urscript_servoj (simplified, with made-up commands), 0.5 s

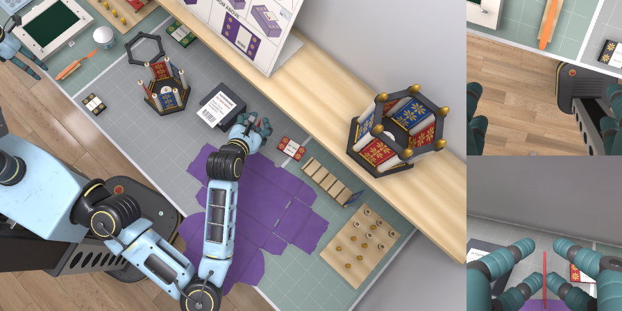R joints 118 111 -103 133 -111 58 -62, 467 -416 241, 81 -1 -59, -2 -100 0, 16, tips 19 -16 131, 19 16 131, -19 8 129, -19 -8 129. L joints 13 92 5 133 -75 102 -46, 326 322 190, 0 0 -100, 0 -100 0, 112, tips 19 66 131, 19 -66 131, -19 -66 131, -19 66 131. Torso joints 632. Base. Camera 121 -524 1154, 25 13 -96, 47 -88 0
right: servoj([2.0682, 1.9336, -1.7913, 2.3169, -1.9338, 1.0098, -1.0882])
right: rq_move(219)
right: set_thumb([0.019, -0.016, 0.131])
right: set_index([0.019, 0.016, 0.131])
right: set_middle([-0.019, 0.008, 0.129])
right: set_ring([-0.019, -0.008, 0.129])
left: servoj([0.2308, 1.6126, 0.0952, 2.3227, -1.3141, 1.7793, -0.7944])
left: rq_move(0)
left: set_thumb([0.019, 0.066, 0.131])
left: set_index([0.019, -0.066, 0.131])
left: set_middle([-0.019, -0.066, 0.131])
left: set_ring([-0.019, 0.066, 0.131])
set_torso([0.632])
set_base([0.000, 0.000, 0.0000])

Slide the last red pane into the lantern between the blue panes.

right: servoj([2.0451, 1.5201, -1.7206, 2.3768, -2.0095, 1.1103, -0.6935])
right: set_thumb([0.019, -0.017, 0.132])
right: set_index([0.019, 0.017, 0.131])
right: set_middle([-0.019, 0.001, 0.126])
right: set_ring([-0.019, -0.001, 0.126])
left: servoj([0.2335, 1.6085, 0.0946, 2.3230, -1.3149, 1.7829, -0.7933])
set_base([0.000, 0.000, 0.0002])
